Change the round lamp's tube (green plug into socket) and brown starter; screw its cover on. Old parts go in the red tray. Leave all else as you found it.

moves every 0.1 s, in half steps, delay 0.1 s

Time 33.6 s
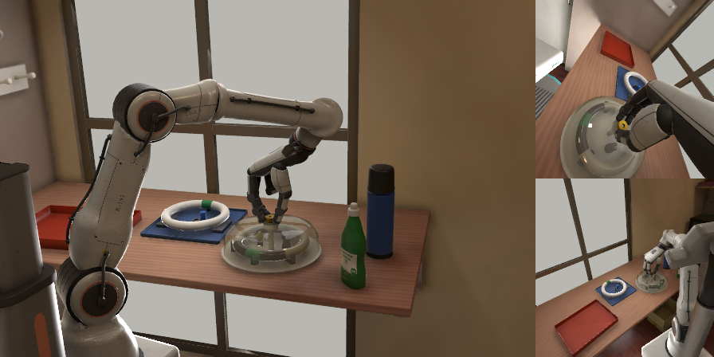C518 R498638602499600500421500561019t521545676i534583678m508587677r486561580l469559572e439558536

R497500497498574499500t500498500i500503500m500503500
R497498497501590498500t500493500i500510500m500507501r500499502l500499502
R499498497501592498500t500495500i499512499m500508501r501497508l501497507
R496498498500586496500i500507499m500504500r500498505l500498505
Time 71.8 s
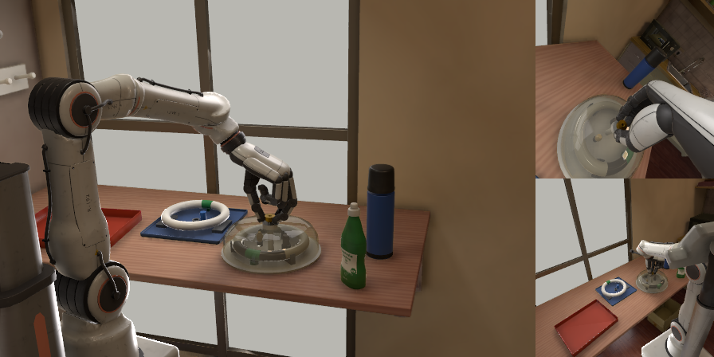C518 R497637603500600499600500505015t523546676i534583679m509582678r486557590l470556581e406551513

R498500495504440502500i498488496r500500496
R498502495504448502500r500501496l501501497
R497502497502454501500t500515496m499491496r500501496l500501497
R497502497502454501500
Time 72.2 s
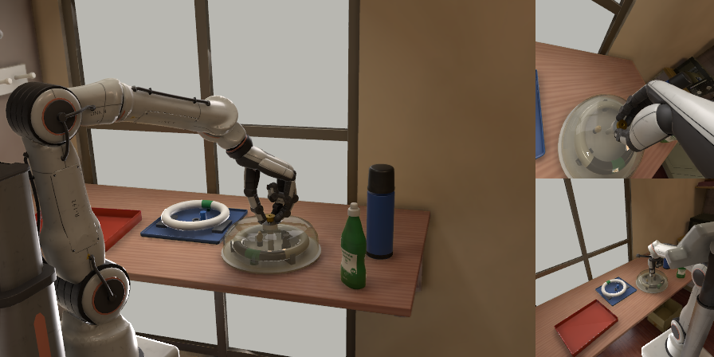C518 R498637603500600499588500547015t522547676i534583679m509582678r486557586l470557577e401552510

R498502495504454502500r499501496l500501497
R498502495504456502500
R497500497501456503500r500501497l500501498
R497500497501456503500
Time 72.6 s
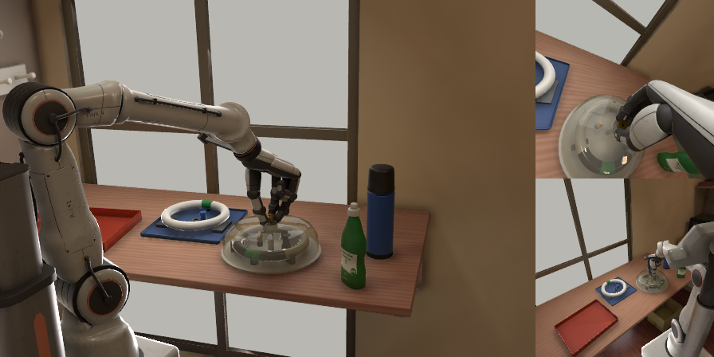C518 R498637603501600499567499574014t522547676i534583679m509582678r486558582l470558574e400552511

R497502497501454503500r500502498l500501499
R497500497501452503500
R499500497501450503500
R499500497501448503500
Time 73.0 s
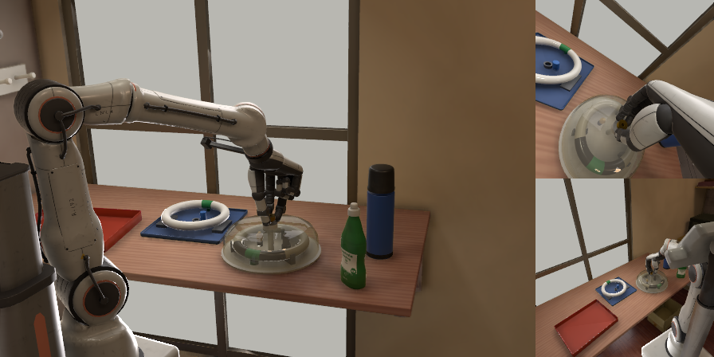C518 R498637603502600499537500593015t521547676i534583678m509583678r486560580l469559573e405551516

R499500497501438503500
R499498497500430504500
R500498496500424504500
R500498496500418504500
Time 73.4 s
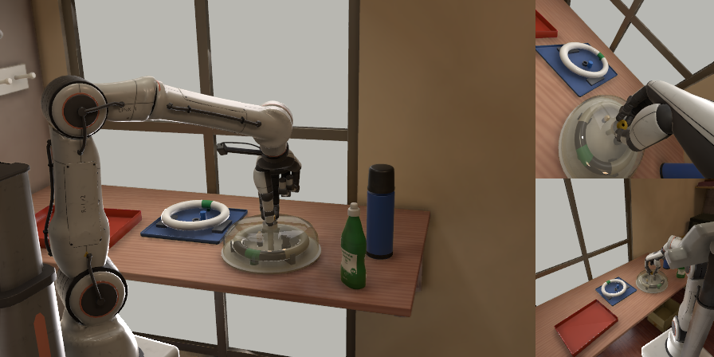C518 R498637603502600500490500600015t521547676i534582678m509583678r486560580l469559572e418552523

R501498498500412504500t503515495r499501499
R501496498498408504500
R501496498498410504500
R503496499498440504500
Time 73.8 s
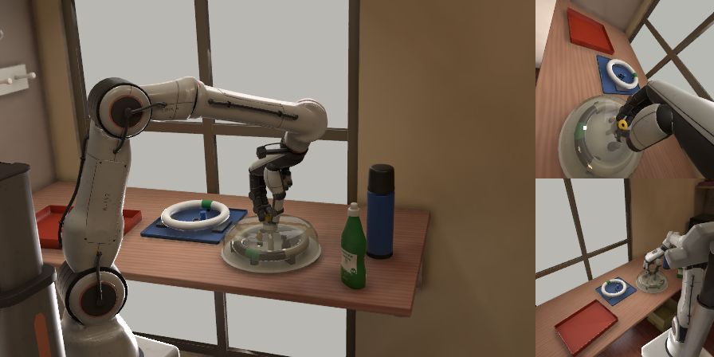C518 R498637603503600501431501572015t521546676i534582678m509582678r485561579l469560572e436557533

hold
hold
hold
Rt501512497i498491497m500493497
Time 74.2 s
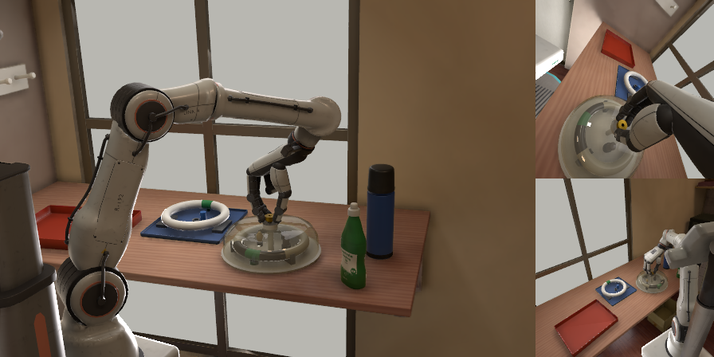C518 R498637603501600501419500559015t522546676i534582678m509582678r485561579l469560572e439558535

Rt500505499i499496499m500497499
R499496497t500499500i500501500m500501500
R499498497500508500500t500499500i500501500m500501500
R499498497498542499500t500498500i500502500m500502500
R499498497498578499500t500498500i500502500m500502500
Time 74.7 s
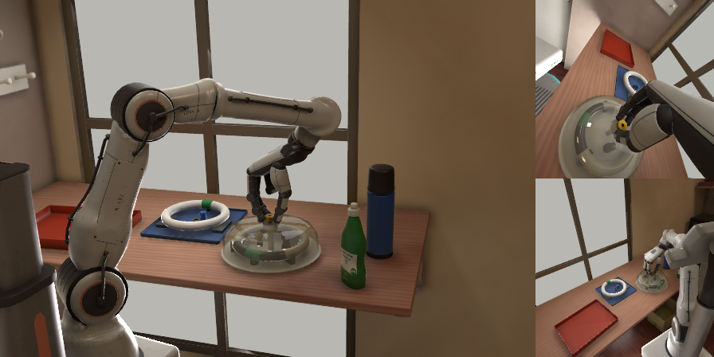C518 R498638603501600500423500564018t522544676i535584679m509584678r485561579l469560572e436557533

R497498497500592500500t500495500i500506500m500506500r500499501l500499501
R497498497501594498500i499509499m500509499r500500505l501497504
R499500497502586496500t500498500i499507499m500509499r500498505l502496506
R496498498502580496500i500503500m500505500r500498509l501498507
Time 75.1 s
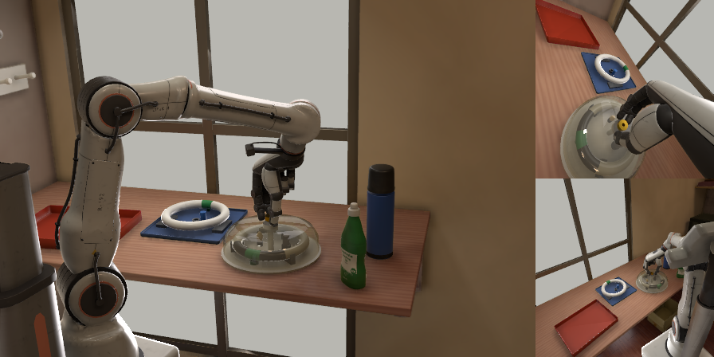C518 R498637602500600499479501598031t522540676i534592678m509592678r486560583l469557575e419552523

R496498498502572496500m500500501r500499506
R497498501502564496500i500499500r500500505l500500503
R497498501502556496500m500498500r500500503l501500502
R498498499500552496500r500500503l501500502
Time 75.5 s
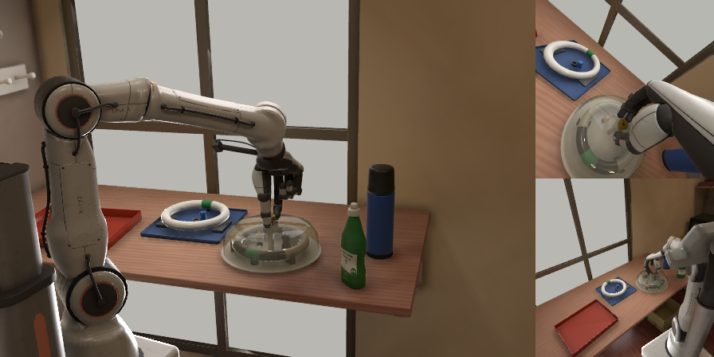C518 R498637602499600500530501595032t522540676i534593678m509594678r486558590l469556581e406551516

R498498499499552497500l501500503
R500500500499548497500r500499502
R500500500499546497500
R500498500499544497500
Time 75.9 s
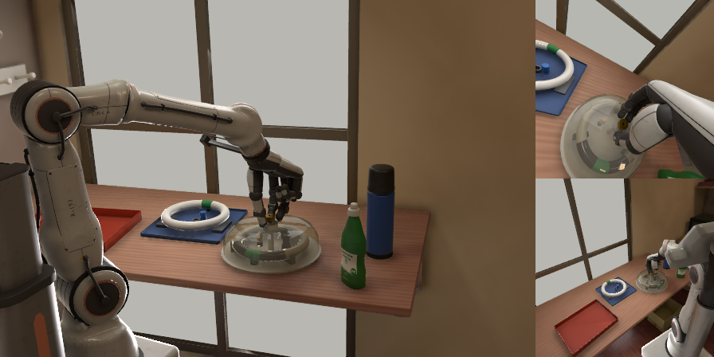C518 R497637602500600500563501578032t522540676i534592678m509593678r486558593l470556584e400552511

R500498500499544497500
R500498500499544497500
R500498500499546497500
R500498500499548497500
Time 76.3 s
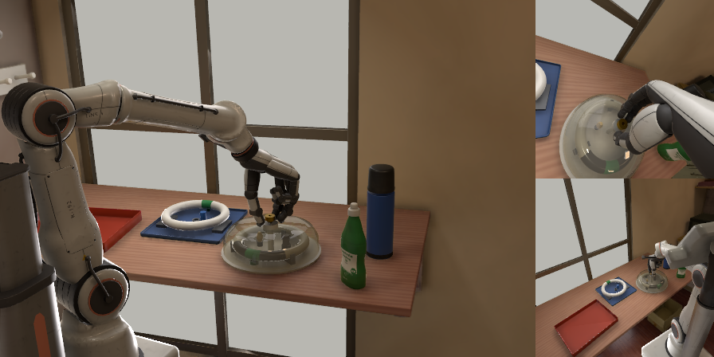C518 R497637602500600500585500553032t522540676i534592678m509593678r486557594l470556585e400552509

R500498500498548499500
R500498500496554498500
R502498501496568498500
R501500503496580498500
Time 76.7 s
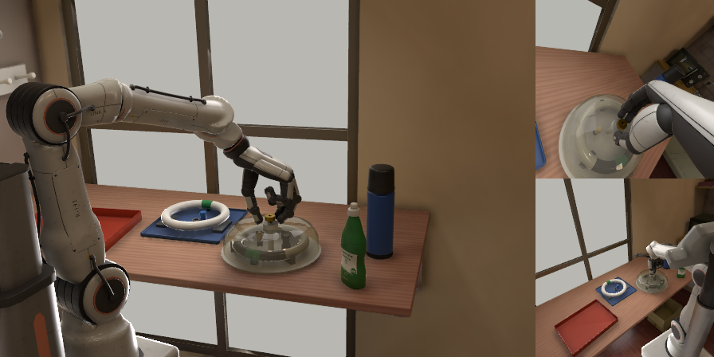C518 R497637602500600500599500516032t522540676i534592678m509593678r486557594l470556585e405551512

R502500501498588499500
R502498501498596499500
R502498501496600498500
R501500503496600500500
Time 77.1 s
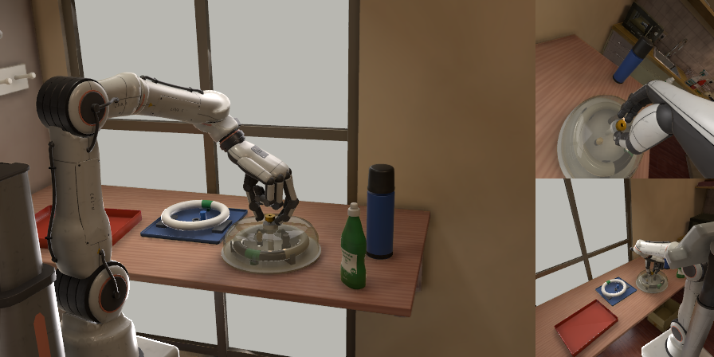C518 R497637603501600502587500450032t522540676i534592678m509593678r486557594l470556585e416552529

R499502502497600501500
R499502502497594501500
R499502502497558503500
R500502500498522504500
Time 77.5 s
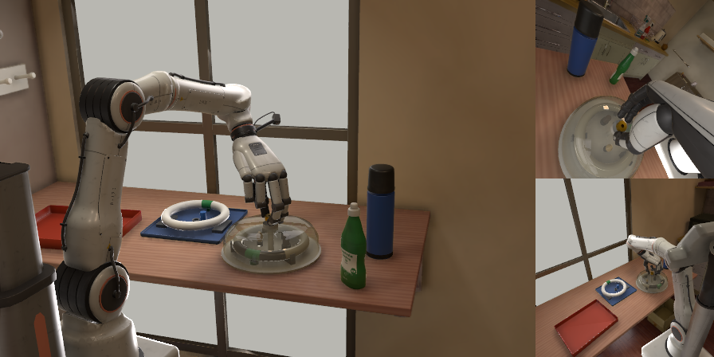C518 R498637603501600501535500406032t522540676i534592678m509593678r486557594l470556585e427557546

hold
hold
R499498497500498500500t500502500i500497500m500497500
Rt500505500i500495500m500495500
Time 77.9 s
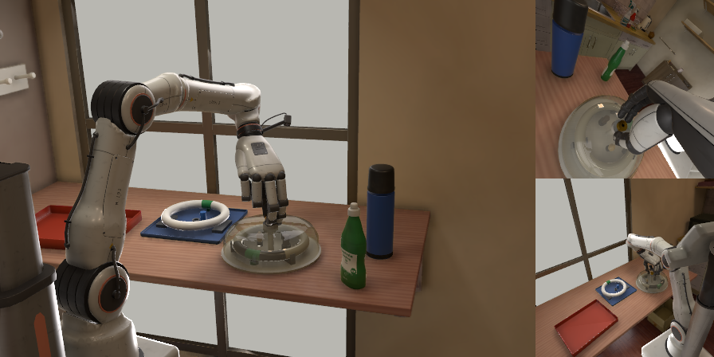C518 R497637603500600500531500405031t522540676i534592678m509593678r486557594l470556585e427558547

R498498499500498500500i500495500m500495500
Rt500504500i500495500m500495500
R501500498500498500500t499504500i500495500m500495500
R501500498500492500500t499499500i500495500m500495500
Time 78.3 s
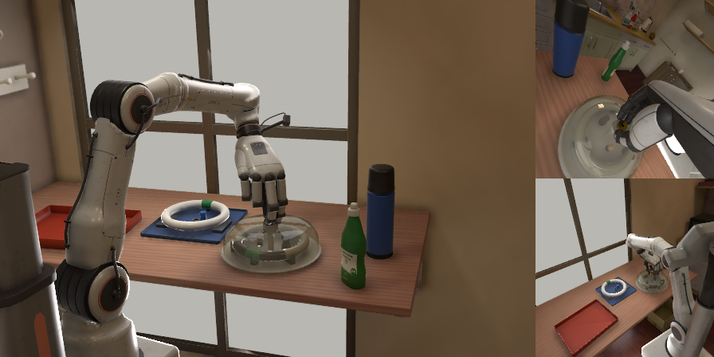C518 R497637603500600500532500405020t522545677i534586678m509586678r486557594l470556585e427558546

R499498497500460500500i500495500m500499500
R499498497500424500500t500501500i500499500m500499500
R497498497502404501500t501509498i499498499m500497498r500500499l500500499
R497498497502400501500t501516496i499495498m500494497r500500496l501500496
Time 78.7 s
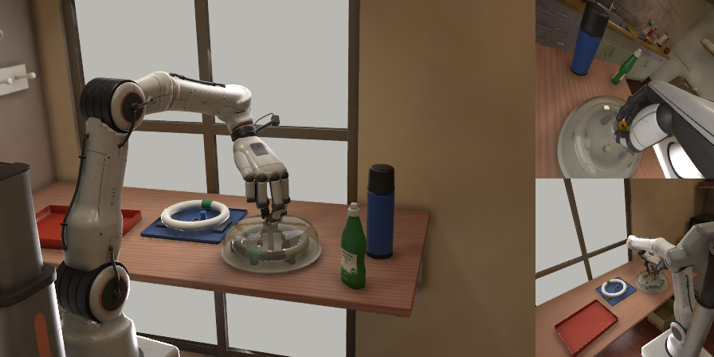C518 R498637603500600499565500424019t521544677i534583678m509584678r486557594l470556585e419553535

R497498497502400501500t501520494i498492497m500492497
R497500497502402501500r500500496l501501496
R498500495503408499500r500500496l501501496
R498500495503416499500r500501496
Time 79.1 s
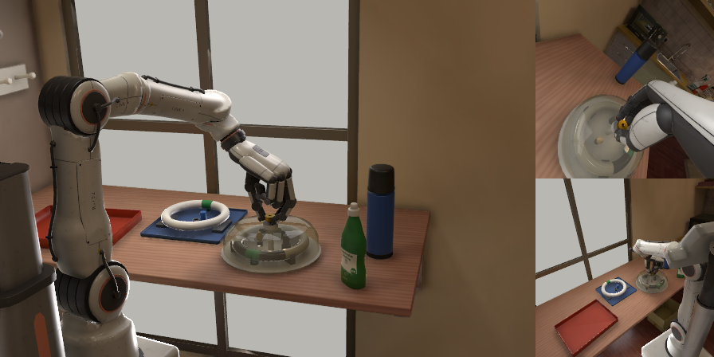C518 R497637603499600499599501488015t522546676i534583678m509583678r486557589l470556580e408551516

R498500495503426499500t500517495i499491497r500501496l500501497
R498500495504440500500r500501496l500501497
R498500495504450502500
R498500495502452501500r500501496l500501497
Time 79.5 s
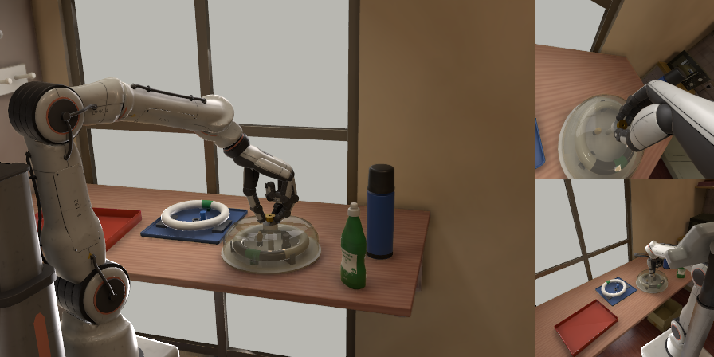C518 R497637603501600499592500539015t522547676i535583678m509584678r486558584l470558576e401552509

R500500496502454501500
R500500496502456501500
R500500496501456503500m499491496r499502499l500501499
R499500497501456503500
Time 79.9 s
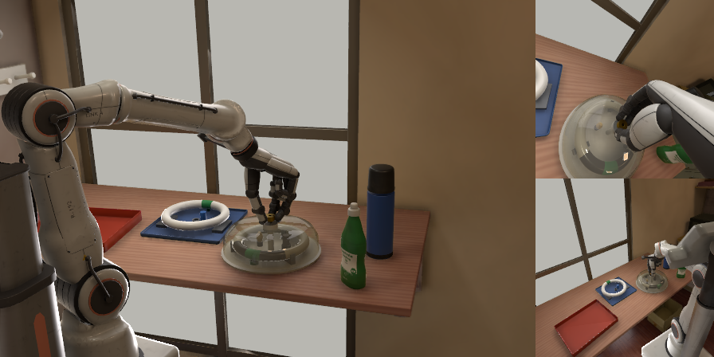C518 R497637603501600499573500568015t522547676i535583678m509584678r486559581l469559573e400552510

R499500497504454502500
R499500497503452503500r500502499
R499498497501452503500
R499498497501450503500
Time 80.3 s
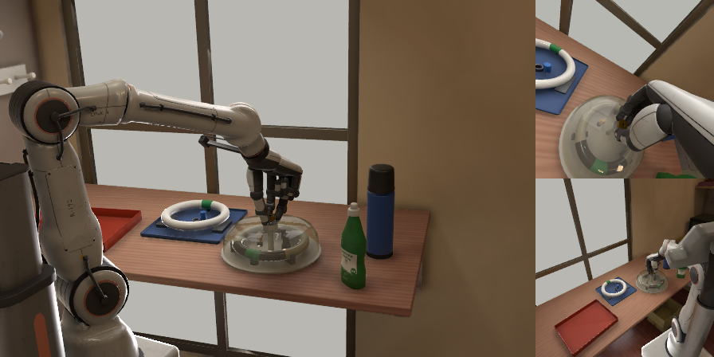C518 R497637603501600500546500589015t521547676i535583678m508584678r486561580l469560572e403551514

R499498497501446503500
R501496498501440503500
R501496498501432503500
R501496498501424503500
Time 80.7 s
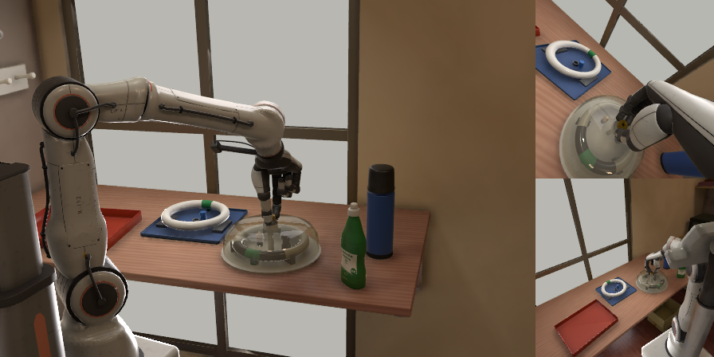C518 R498637602502600500505500600015t521547676i535583678m508584678r486561579l469559572e414551521

R501496498501418503500
R500494500500412504500
R502494501498406504500
R502494501498410504500
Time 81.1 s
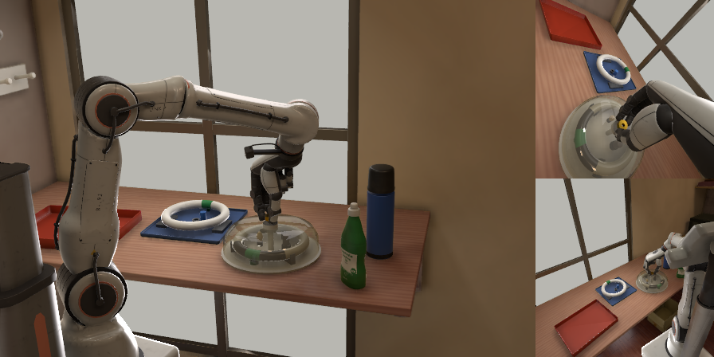C518 R498637602502600501444500583015t521547676i534583678m508584678r486561579l469559572e432555530

R502494501498442504500
R500494500498478504500
hold
hold
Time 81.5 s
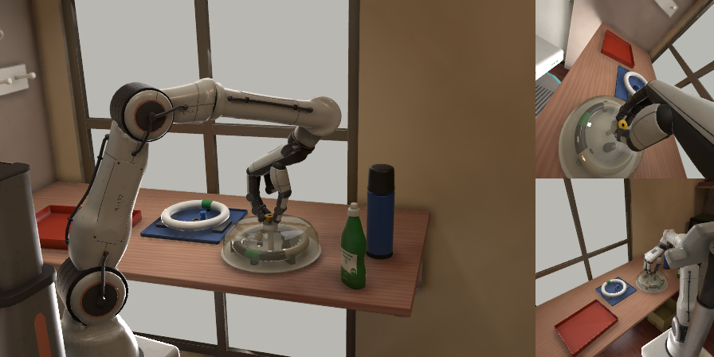C518 R498637602501600502419500558015t521547676i535583678m508584678r486561579l469559572e439558535

R498498499500500500500
hold
hold
hold
R498498499
Ri497490497m500492497
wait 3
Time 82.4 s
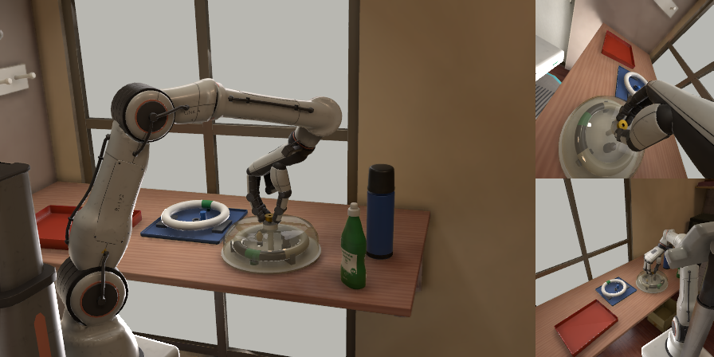C518 R498637602501600501419500558015t521547676i534583678m509584678r486561579l469559572e439558535

R500496500t501508498i499495498m500496498
R500494500498502499500t500501500i501500500m499500500
R501496498t500499500i500501500m500501500
R501498498500508500500t500499500i500502500m500501500
R499500497500542500500t500498500i499502500m500502500
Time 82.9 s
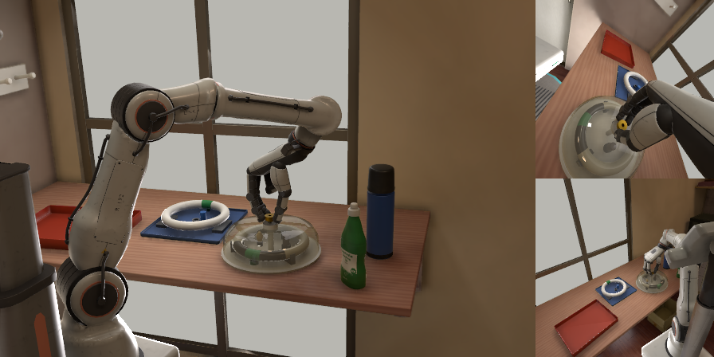C518 R498637602501600501421500561019t521545677i534585679m508586678r486561579l469559572e439558535

R499500497500576500500t500498500i500502500m500503500
R497500497501590498500t500494500i500509500m500507500r500497504l501497503
R497500497501594498500t500496500i500507500r500496505l500498504
R496498498502588496500t500498500r500497509l501497508
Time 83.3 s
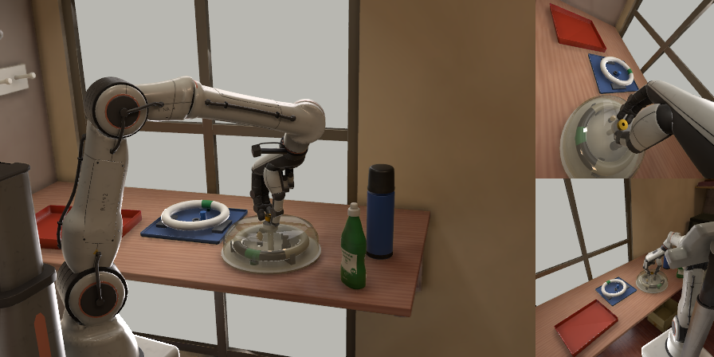C518 R498637602499600499471500596031t521540677i534592679m508592678r486558583l469557575e423553526

R496498498502580496500r500499507l500500505
R496500498502574496500r500499505l501500503
R499500497502564496500r500500503l501500502
R498500499500554496500r500500503l500500502
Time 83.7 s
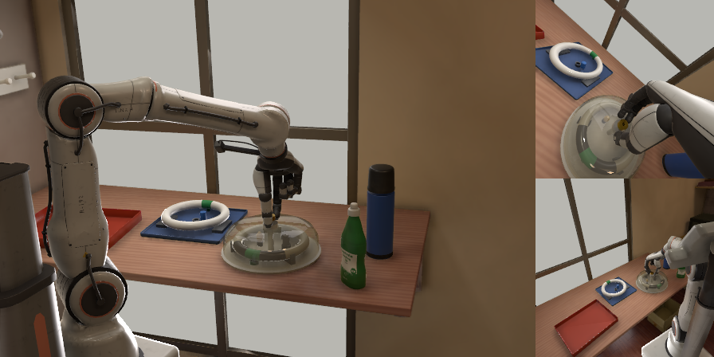C518 R498637602499600500525500597032t521540677i534593679m508593678r486557590l469556581e408551517

R498500499499550497500r500500503l500500502
R498500499499550497500l500500502
R498500499499548497500
R498500499499544497500l501499502
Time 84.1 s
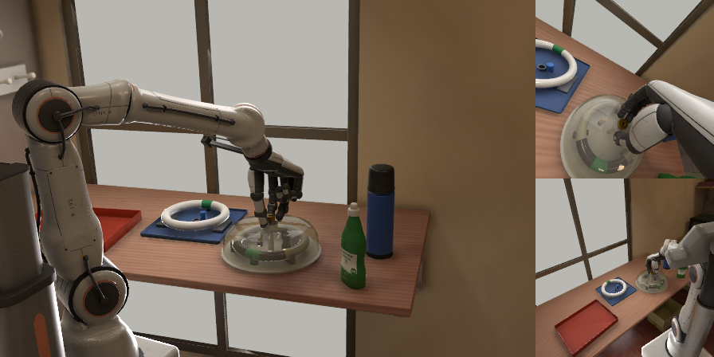C518 R497637602499600500559500581032t521540677i534593679m508593678r486557593l469556583e401552512

R500498500499544497500
R500498500497544497500
R500500500497546497500
R500500500499546497500
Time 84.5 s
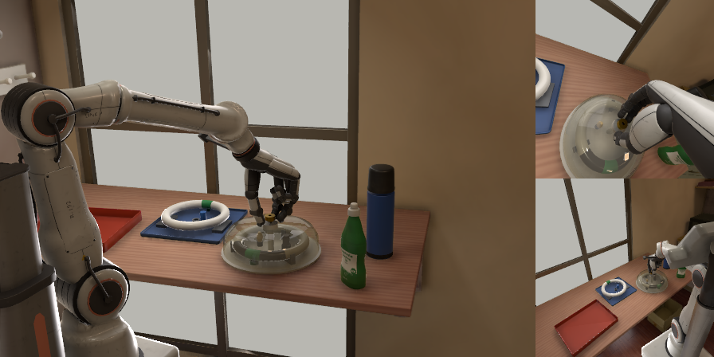C518 R497637602500600500583500556032t521540677i534593679m508593678r486557593l470555585e400552509

R500500500499546497500
R501498498496546498500
R503500499496556498500
R502498501498568499500
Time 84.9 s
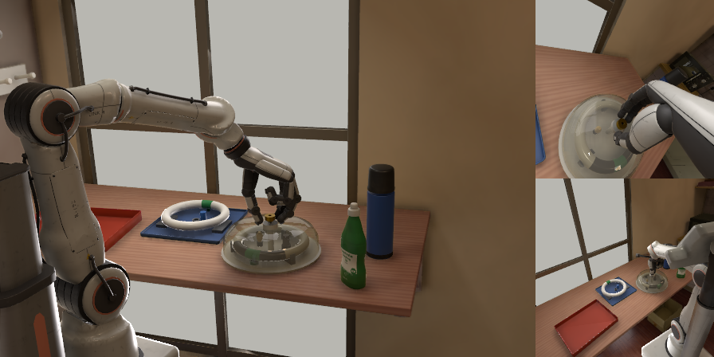C518 R497637602500600501598500522032t521540677i534593679m508593678r486557593l470555585e403552510

R502500501498578499500
R502498501496588498500
R501500503496594498500
R499500502496598500500
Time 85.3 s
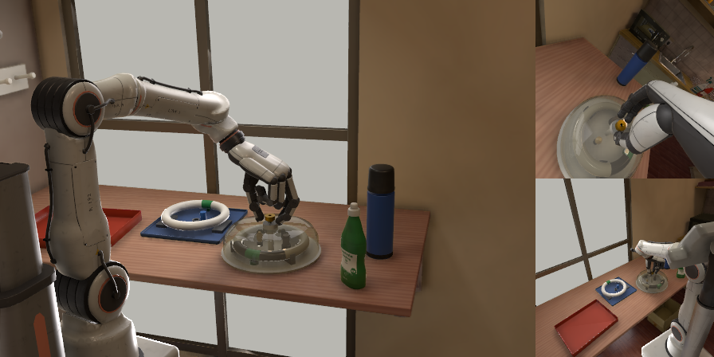C518 R498637602501600502591500459032t521540677i534593679m508593678r486557593l470555585e412551524

R500502500496600500500
R500502500497602501500
R499502502497594503500
R499502502497560503500
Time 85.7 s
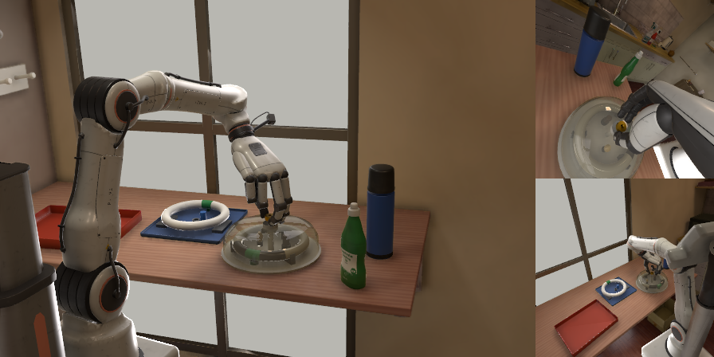C518 R498637603501600501540500408032t521540677i534593679m508593678r486557593l470555585e425556544

hold
hold
hold
Rt500503500i500495500m501497500
Rt500505500i500493500m501494500
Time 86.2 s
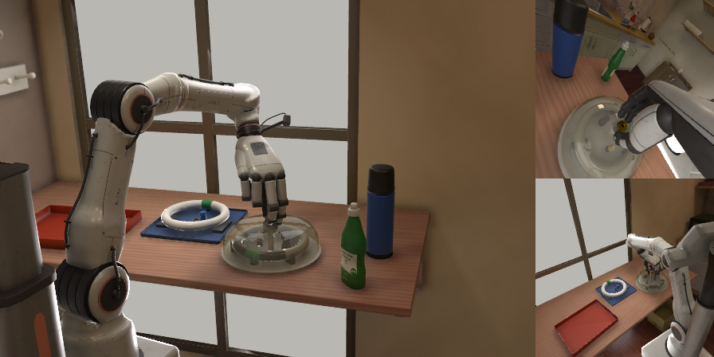C518 R497637603500600500531500405031t521540677i534593679m508593678r486557593l470555585e427558547

Rt500505500i500493500
R501498498502498501500t500505500i500493500m500494500
Rt500499500i500493500m500494500
R499498497500492500500i500493499m500494499
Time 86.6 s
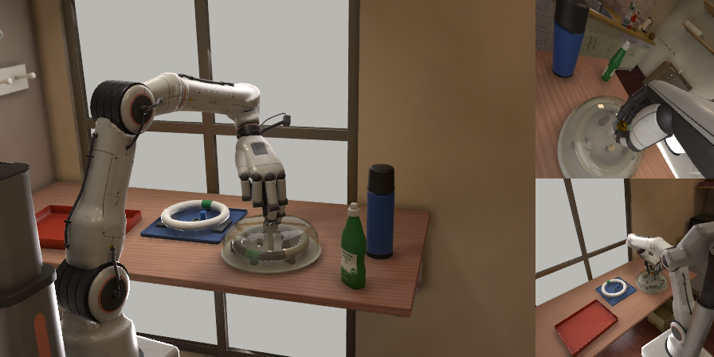C518 R498637603500600500532500405019t521544677i534584679m509586678r486557593l470555585e427558546

R499500497500460500500t500504499i500497499m500498499
R499500497500424500500t501512497i499496498m499497498r500501499l500500499
R497498497500404500500t501518495i498494497m499495497r500500496l501500496
R497498497500400500500t502522494i498492497m499493497
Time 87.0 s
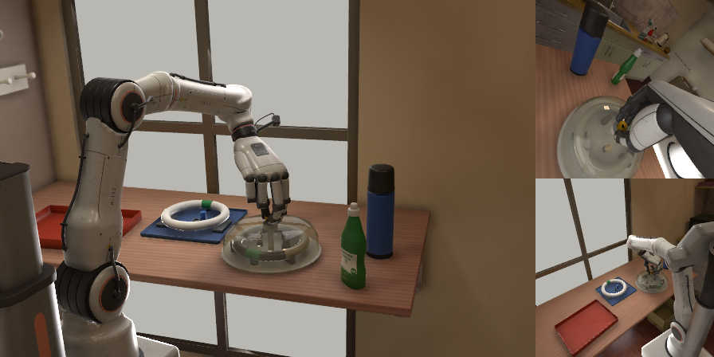C518 R498637603500600499565500424017t522544677i534581678m509583678r486557593l470555584e419553535

R497498497502398501500t501521494r500500496l501501496
R498498495502400501500i498491497r500500496l501501496
R499498493502408501500t501519495r500500496
R499500493503416499500i498490497r499501496l500501497
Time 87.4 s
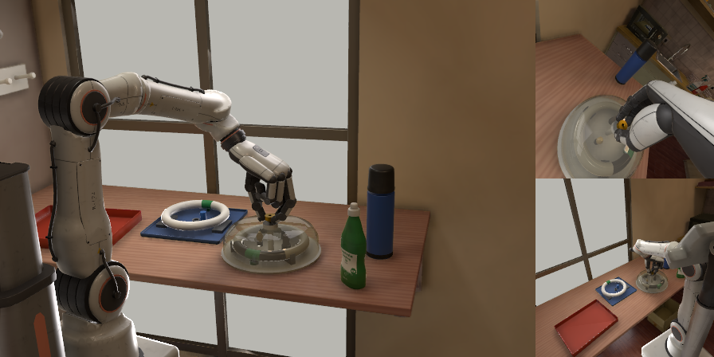C518 R497637603499600498599500489015t522546677i534582678m508582677r486557587l471556578e408551516

R498500495503426499500t500518495r499501496l500501497
R498500495502442501500
R499502493502450501500r500501497l500501497
R499500493504452502500
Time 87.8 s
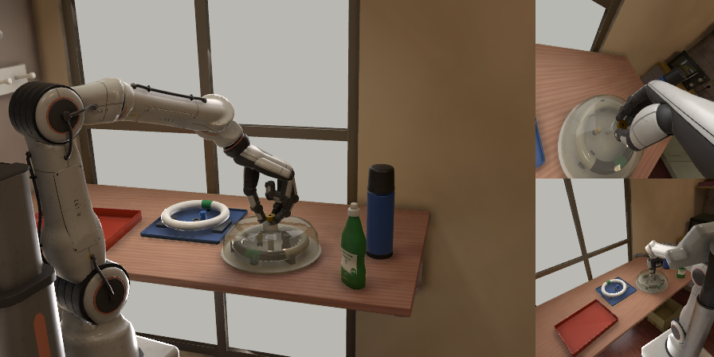C518 R497637603500600498592500539015t521547677i535583679m508583678r486557583l470558575e401552510

R498500495502454501500
R500502496502454501500t501516495i497488496r500502498l500501499
R500500496502456501500
R500500496502456501500
